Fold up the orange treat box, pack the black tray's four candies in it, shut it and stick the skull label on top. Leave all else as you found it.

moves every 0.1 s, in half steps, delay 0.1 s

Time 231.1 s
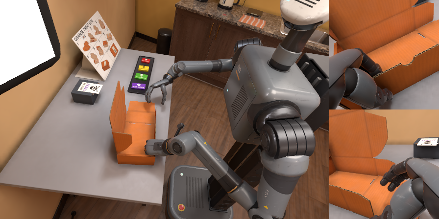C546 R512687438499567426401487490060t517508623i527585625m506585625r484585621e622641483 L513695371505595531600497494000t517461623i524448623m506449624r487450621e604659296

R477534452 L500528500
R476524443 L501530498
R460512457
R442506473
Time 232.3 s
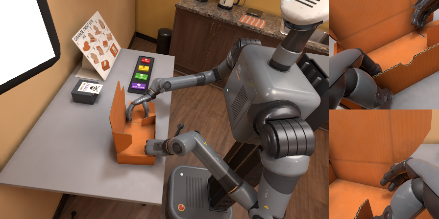C546 R491691409500567425401488489059t516509623i527585625m506585625r484585621e600654472 L513695371505595531600497494000t517461623i524448623m506449624r487450621e604659296

R499500527493508489500
R493500568491512483500
R487498586487514475500t501500501
R480496585484516468500t500499500
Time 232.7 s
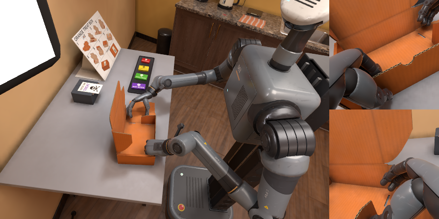C546 R491690420501561421400500498058t517510623i527585625m506585625r484585621e601652476 L513695371505595531600497494000t517461623i524448623m506449624r487450621e604659296

R473492580482516461500
R468492577483516457500t500499500
R460492568485514458500t500499500
R449492556485512461500
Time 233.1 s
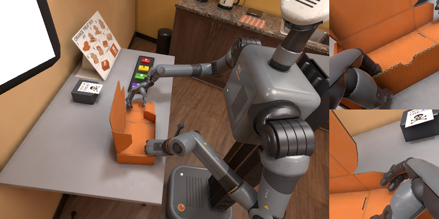C546 R485688437508548413405531508059t517509624i527585625m506585625r484585621e593648481 L513695371505595531600497494000t517461623i524448623m506449624r487450621e604659296

R427494535487506467500
R415498515494500475500
R439500504498500486500
hold
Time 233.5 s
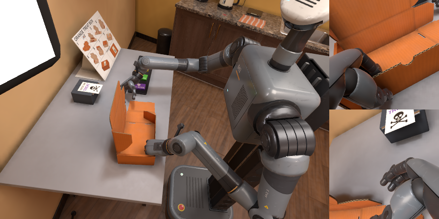C546 R471686441515540409413549507060t517509624i527585625m506585625r484585621e575644480 L513695371505595531600497494000t517462623i524449623m506449624r487450621e604659296

hold
hold
hold
hold
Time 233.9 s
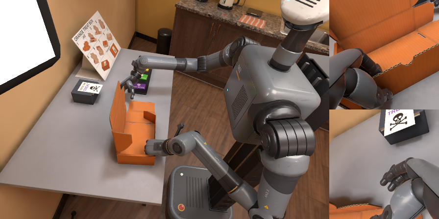C546 R471686441514540410413548508060t517509624i527585625m506585625r484585621e575644480 L513695371505595531600497494000t517462623i524448623m506449624r487450621e604659296

R494504501
R492506501
R492506501
hold
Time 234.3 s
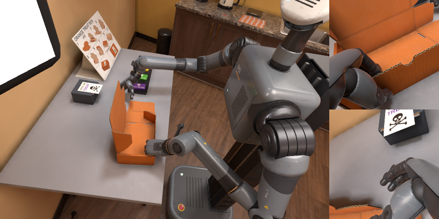C546 R470687442514540410413548508060t517509624i527585625m506585625r484585621e575644480 L513695371505595531600497494000t517462623i524448623m506449624r487450621e604659296

hold
R453502499497498490500 L501538498498500493500
R416502494496498482500 L500544497496500489500
R425500470497498485500 L500546497
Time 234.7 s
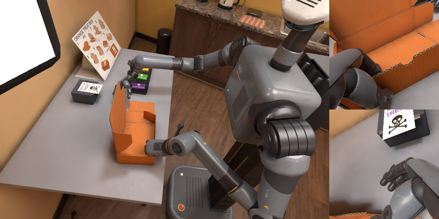C546 R462686441517538409416554506060t517509624i527584625m506585625r484585621e563641476 L513695371506595531600495493000t517462623i524449623m506449623r487450621e602659296

R453504446497500490500
R478504430
R496502426501500498500
R518504448
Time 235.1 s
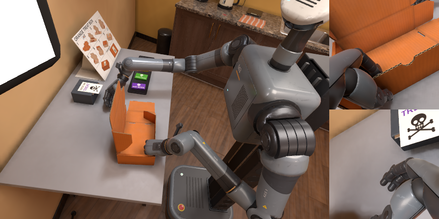C546 R457686427520536409418557505060t517509624i527584625m506585625r484585621e557642470 L512696371507595531600495493000t517463623i524449623m506450623r487451620e602659297

R533504477
R550506504
R557504518
R561504522500504503500
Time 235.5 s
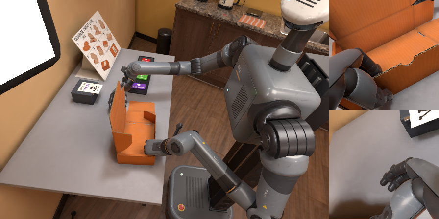C546 R468686426519536409418557505060t517509624i527584625m506585625r484585621e569646475 L512696371507595531600495493000t517463623i524450623m506450623r487451620e602659297

R562504518501506506500
R563508511503508512500
R560510504506508522500
R557514498511504531500
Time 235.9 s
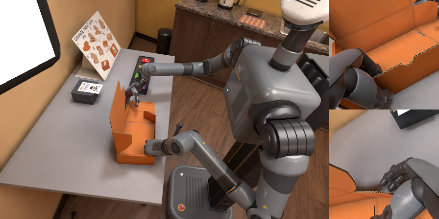C546 R482687428509541409413547512060t517509624i527584625m506585625r484586621e589649479 L512696371507595531600495493000t517463623i524450623m506450623r487451620e602659297

R550514498518498539500
R535516494521488542500
R520516487521482539500
R508514476524478534500
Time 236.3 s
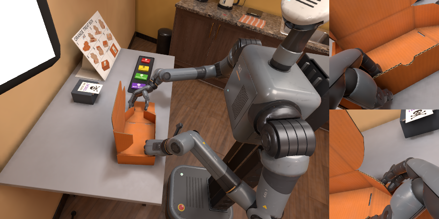C546 R491690427500556417402516511060t517509624i527585625m506585625r484585621e603649479 L512696371507595531600495493000t517463623i524450623m506450623r487451620e602659297

R503512467528480526500
R498512453536484515500
R494510442544490509500
R493504447538496504500
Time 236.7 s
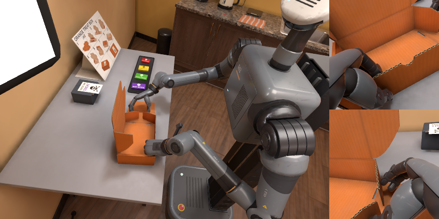C546 R492692419500576435400501500060t517509624i527585625m506585625r484585621e602651476 L512696371507595531600495493000t517463623i524450623m506450623r487451620e602659297

R492502458527500501500
R493502477514500501500
hold
R494504498
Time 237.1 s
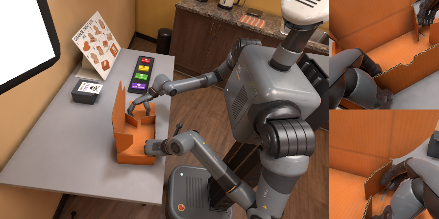C546 R492692414499584446400499500060t517508624i527584625m506585625r484585621e600654472 L512696371507595531600495493000t517463623i524450623m506450623r487451620e602659297

hold
R495504496501502498500t500497500i500503501m500502500r500502500
R494504488507500498500t500491500i501510501m500508500r499508500
R494504478511500499500t501488500i501514500m500509500r499509500
R493504469514500498500t501488500i501513499
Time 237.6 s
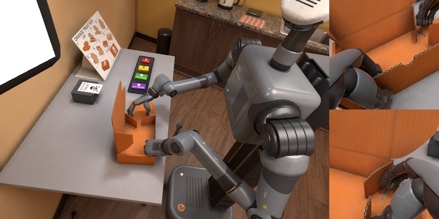C546 R492692412500586449400500500068t516504624i527589626m506590625r484590621e599655470 L512696371507595531600495493000t517463623i524450623m506450623r487451620e602659297

R493504464516500499500t501491499i501510498
R494504462513500500500
R494504465508500499500t501505501i500499500m500499500
R495504474506500499500t501517502i499491502m500496500
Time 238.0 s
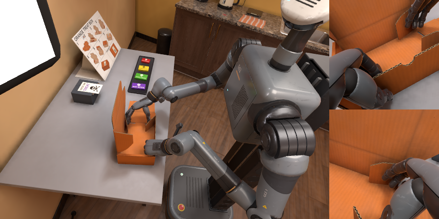C546 R492692405500590457400500500085t516495623i528599624m506594625r483594621e596658465 L512696371507595531600495493000t517463623i524449623m506450623r487451620e602659297

R495504481t501527501i499485502m500493499
hold
R494504495501500498500t501510499m500499500
Rt501496500i500500499m500503501
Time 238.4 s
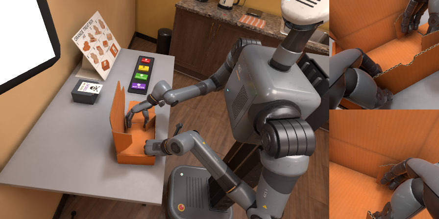C546 R492693402500591459400499500050t517520625i527585626m506587624r483594621e595659463 L512696371507595531600495493000t517463623i524449623m506450623r487451620e602659297

Rt500489500i500504499m500504500
Rt500487500i501505499m500504500
R494502505t500490500i501504500
R495500516i500501500m500501500r500498500
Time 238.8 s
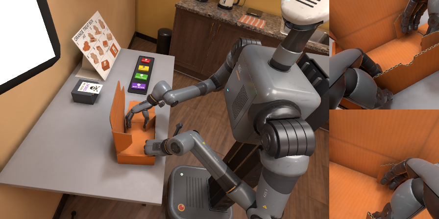C546 R492693402500591459400500500062t517511624i527589625m506590625r483594621e595659463 L512696371507595531600495493000t517463623i524449623m506450623r487451620e602659297

R494496534496500499500t500497499i500498500m500497500r500497500
R496490555491502498500t500505500r501493500
R498482572486506495500t501520498i499490500m500494500
R499472583480510490500t502534494i499482499m500490499
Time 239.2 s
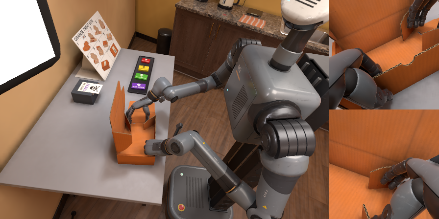C546 R492690411500589455400500501061t517510624i527587625m506588625r484589621e599656470 L512696371507595531600495493000t517463623i524450623m506450623r487451620e602659297

R504468584475516486500t502525495m500491499
R507466576475524480500t499482501i501507500m500503500
R514472561477528474500i501514500
R509486535485518481500
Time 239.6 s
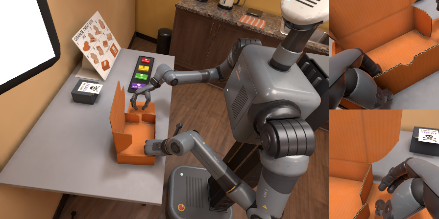C546 R495682428501580439402513515039t518525623i526578625m506583624r484587621e605651476 L512696371507595531600495493000t517463623i524450623m506450623r487451620e602659297

R500498510495506491500
hold
hold
R494504501500500500500 L496502499500500500500
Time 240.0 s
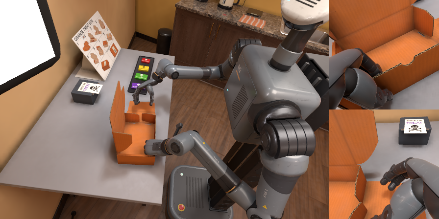C546 R496681431503576435404520520064t517507624i527586625m506587625r484587621e605651477 L512696371507595531600495493000t517463623i524450623m506450623r487451620e602659297

hold
L494506501
hold
R501500498
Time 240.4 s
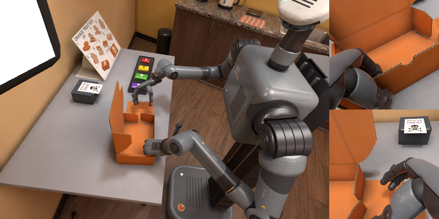C546 R495681431503576435404520520064t517506624i527587625m506587625r484587621e606651477 L512695371507595531600495493000t516462623i524449623m506449623r487451621e602660297

R508498503498504493500
R520492513493512482500
R531486522490522474500
R533486526486528469500
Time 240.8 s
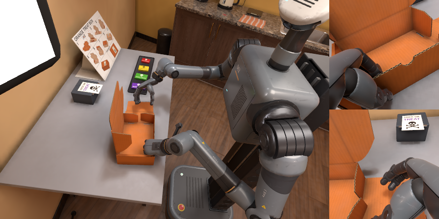C546 R499679433505574432408529525064t517506624i527587625m506587625r484587621e608650477 L512695371507595531600495493000t516462623i524449623m506449623r487451621e602660297

R530488526486528466500
R529488525486526466500
R525490520489520471500
R519494515493514479500
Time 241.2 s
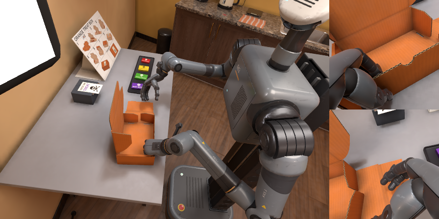C546 R506676438507564424425554539064t517506624i527587625m506587625r484587621e610649477 L512695371507595531600495493000t516462623i524449623m506449623r487451621e602659297

R509498507494508488500
R502500504
R499500502501500498500
hold
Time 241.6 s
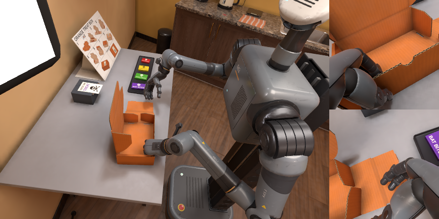C546 R508675439507561421432560541064t517506624i527587625m506587625r484587621e610649478 L512695371507595531600495493000t516462623i524449623m506449623r487451621e602659297

R498502499500500500500
hold
R498502499t500496500i500504500m500504500r500504500 L500508500
R492506494501494508500t500491500i501510500m500510500r499509500 L500512500t506464481
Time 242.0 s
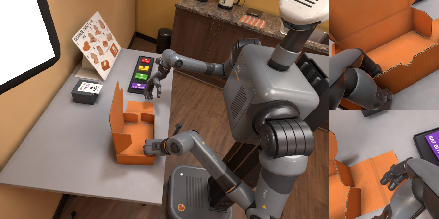C546 R508675439507562421432560541064t517506624i527587625m506587625r484587621e610649477 L512695371507595531600495493000t516462623i524449623m506449623r487451621e602659297

R481510488504486518500m500509500r499509500 L500516500
R469516484509478527500 L500520500
R462520478510474536500
R458522475511472539500 L500520500
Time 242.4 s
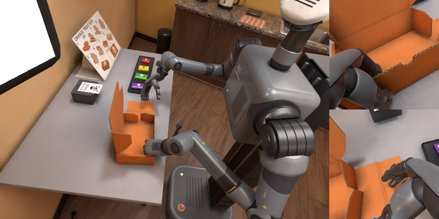C546 R503678436507566425418546534082t516497624i528596625m506596625r483596621e609650477 L512695371506595531600496493000t517462623i524449623m506450623r487451621e602659297

R458524475511470539500
R460526474511470539500
R466528469510470536500
R478534463511472531500
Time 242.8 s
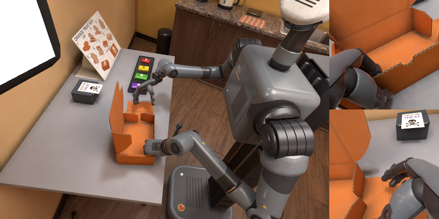C546 R495683431503574432403518515083t516497624i528596625m506596625r483596621e605651476 L512695371506595531600496493000t517462623i524449623m506450623r487451621e602659297

R492540458513476525500
R500532454515484517500
R503520454515490509500
R503510454515496504500
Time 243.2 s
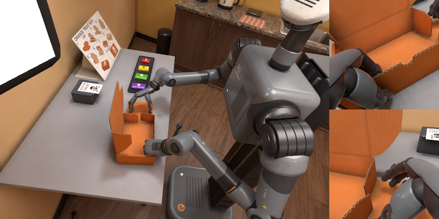C546 R494690422501581441400501500083t516497624i528596625m506596625r483596621e604654473 L512695371506595531600496493000t517462623i524449623m506450623r487451621e602659297

R503508454514500501500
R503506454516500499500
R503506454516500499500
R503504457513500500500t502500500
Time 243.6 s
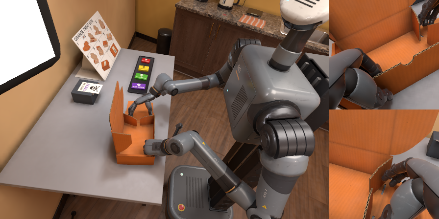C546 R495692412501587451400500498082t514497624i528596625m506596625r483596621e602657466 L512695371506595531600496493000t517462623i524449623m506450623r487451620e602659297

R501504460508500499500t503499499
R500504464506502499500t503498499
R499504469506502499500t503497499
R500502474506500499500t502497499
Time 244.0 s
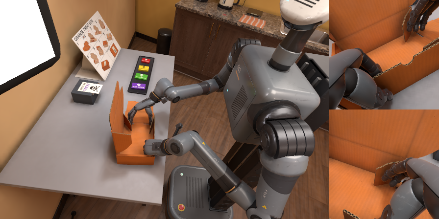C546 R495692404500590457400500499081t517499623i528596625m506596625r483596621e600660461 L512695371506595531600496493000t517462623i524449623m506450623r487451620e602659297

R498502483t502497500
R499502489
Rt501496500
hold
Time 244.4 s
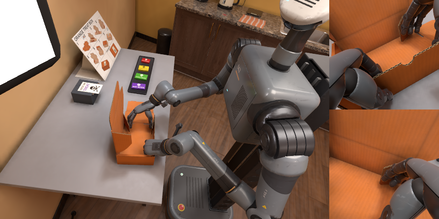C546 R495692401501591459400500499082t517498624i528596625m506596625r483596621e600661460 L512695371506595531600496493000t517462623i524449623m506450623r487451620e602659297

hold
R496500512t500501500i500497500m500497500r500498500
R494498528498500499500t500504500i500495500m500495500r501493500
R490490553494502498500r501491500
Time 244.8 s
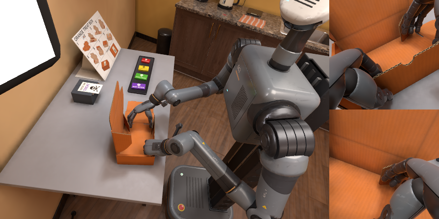C546 R495692404501591459400500499078t518499624i528593625m506594625r483594621e600660461 L512695371506595531600496493000t517462623i524449623m506450623r487451620e602659297

R486484570490504497500t499504500i500495500m500495500r500496500
R490474581482510494500t499504500i500495500m500495500r500497500
R497466586476516489500r500498500
R504466579475522483500t500504500
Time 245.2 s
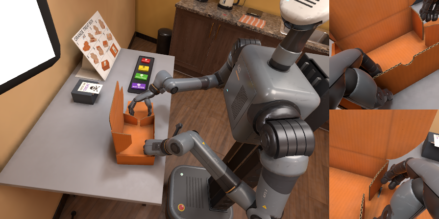C546 R494686420501585447400505506067t517504624i527587625m506588625r484588621e603656470 L512695371506595531600496493000t517462623i524449623m506450623r487451620e602659297

R510468569474526478500t500506500i500496500m500498500
R520474553479528471500t501519499i499489499m500494499
R525482540483528467500t500501500i500499500m500499500
R528486532485530463500t500496500i500504500m500501500
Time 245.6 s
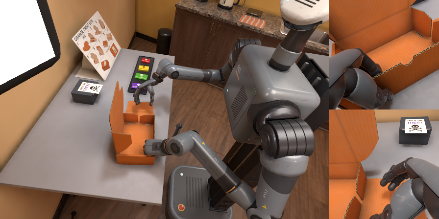C546 R499679432504574433407527524049t517516624i527580624m506584624r484587621e607654472 L512695371506595531600496493000t517462623i524449623m506450623r487451620e602659297

R529490528485530463500
R529490525485528463500
R524490524487524467500
R518492519491518475500
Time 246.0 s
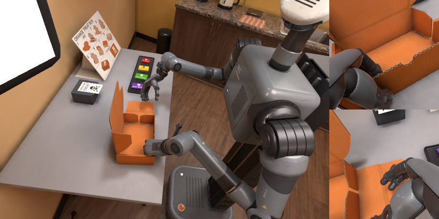C546 R506676438507564424425554538063t517507624i527587625m506587624r484587621e609653472 L512695371506595531600496493000t517462623i524449623m506450623r487451620e602659297

R511496511495512484500
R504500505497504490500
hold
hold
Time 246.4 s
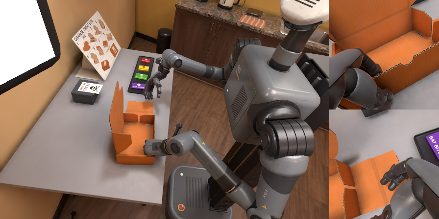C546 R508675439508561422431560540063t517507624i527587625m506587624r484587621e609653472 L512695371506595531600496493000t517462623i524449623m506450623r487451620e602659297

hold
hold
hold
R497500500
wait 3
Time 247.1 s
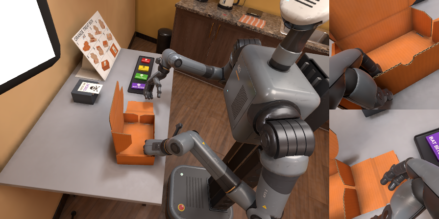C546 R508675439508562422431560540063t517507624i527587625m506587624r484587621e609653472 L512695371506595531600496493000t517462623i524449623m506450623r487451620e602659297

R500504503498506496500
R504504505496512489500 L500516500
R509506507495520481500 L500512500498500496500
R515510509494528475500 L498506499499500494500
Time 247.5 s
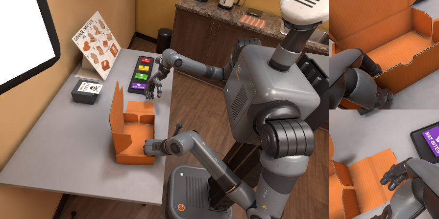C546 R509675440506559419440567544063t517507624i527587625m506587624r484587621e610654471 L512695371507595531600495493000t517462623i524449623m506450623r487451621e602660297

R520510513491532473500 L496498499500498490500
R523508513490534470500 L493486499500498487500
R523508513490536470500 L490476500501500483500
R523510513490536470500 L490470500502500478500
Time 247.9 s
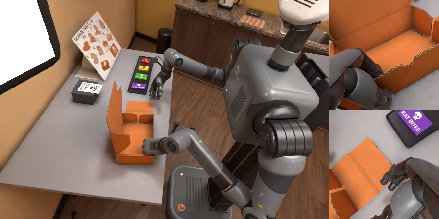C546 R514677443496553415469580551063t517507624i527587625m506587624r484587621e612655469 L511693371516594531599485493000t517462623i524449623m506449623r487451621e597661298

R523516513492532471500 L488470499500500477500
R520524510493526477500 L490476500499502482500
R514536505495518484500 L492484501500502487500
R508546503497510490500 L496490499501500493500
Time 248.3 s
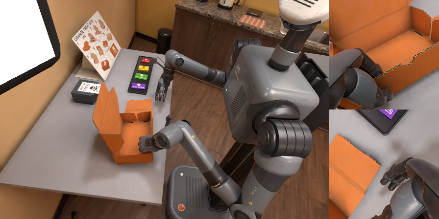C546 R517682445487549414495586550063t517507624i527587625m506587624r484587621e614656465 L509687371529591531596472493000t517462623i524449623m506449623r487451621e588662301

R489544501499504494500
R470532500 L500500500498500499500
R456518499500500500500
R443506499
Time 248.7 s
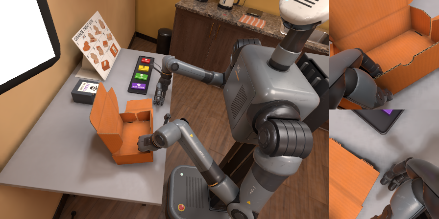C546 R512689445487549414498587550063t517507624i527587625m506587624r484587621e609657465 L509686371530590531595471493000t517462623i524449623m506449623r487451621e587662301

R440500499
R447500500
R461500498
R474500498
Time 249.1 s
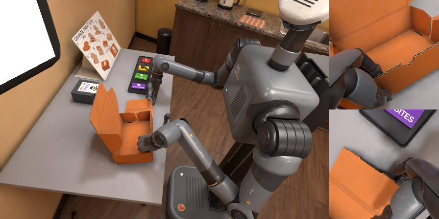C546 R501690445487549414498587550063t517507624i527587625m506587624r484587621e598658466 L509687371530590531595471493000t517462623i524449623m506449623r487451621e587662301

R488500499
R497500500
hold
Rm500501500
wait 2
R503498500
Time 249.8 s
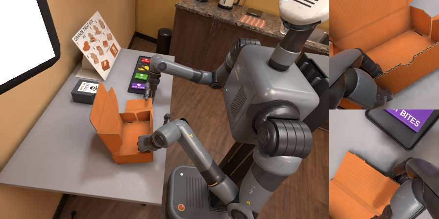C546 R499690445487549414498587550064t517507624i527587625m506587624r484587621e596658466 L509687371530590531595471493000t517462623i524449623m506449623r487451621e587662301

hold
R503500500
hold
hold
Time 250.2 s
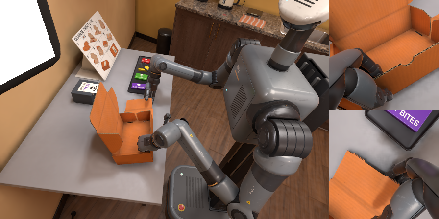C546 R500689445487549414498587550064t517507624i527587625m506587624r484587621e597658466 L509687371530590531595471493000t517462623i524449623m506449623r487451621e587662301

R500498500 L503504500500500503500
L506512499500498510500
R498494499 L510522500499498517500
R498492499 L513528503500500523500
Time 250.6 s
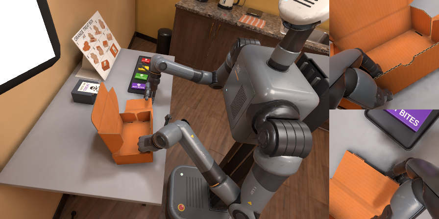C546 R499689445487549414498587550064t517507624i527587625m506587624r484587621e597658466 L510689371523592531597478494000t517462623i524449623m506449623r487451621e592662300

R496492499 L513532503499500524500
R494490498 L510532500498500522500
R492482497497500500500i500499500 L507526501499500514500
R491470493493500499500 L504520501499500507500
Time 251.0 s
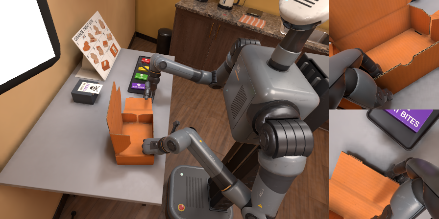C546 R498686444487548414498587549064t517507624i527587625m506587624r484587621e595658466 L511695371508595531600494493000t517462623i524449623m506450623r487451621e601660297

R488456486488500499500e481494508 L503516500500500500500
R484446478486500499500e482484527 L503518500
R486442472481500498500e485478539
R493448469480500497500m500499500e489484527 L503518500498500496500
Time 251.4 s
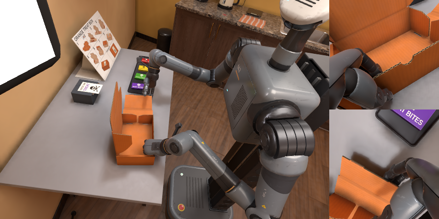C546 R496676440487541410499591541064t517507624i527587625m506588624r484587621e591654471 L511695371507595531600495493000t517462623i524448623m506450623r487451620e602660297

R497460475483498499500e493492512
R498474483487498500500e497494508 L503518500499500494500
R499488492e498498506
Rr500499499
